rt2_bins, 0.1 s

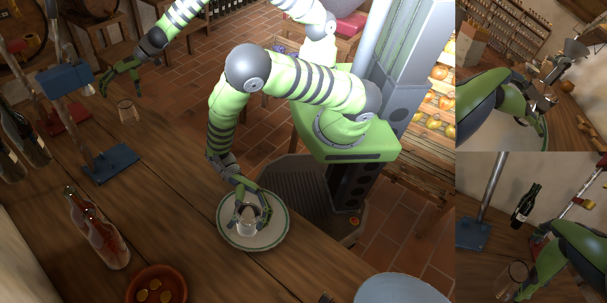R 835 -11 131, 32 16 -93, 84 41 36, 113, tips 15 -23 142, 23 104 144, 6 105 144. L 404 503 46, 12 93 -35, 98 -17 -14, 69, tips 15 2 145, 23 -83 145, 5 -80 144. Camera 456 921 810, -1 -67 -74, -100 3 -1

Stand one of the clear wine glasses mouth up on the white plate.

0 128 128 128 128 128 128 10 128 128 128 128 128 128 128 128 128 128 128 126 128 128 128 138 128 128 128 128 128 128 128 128 128
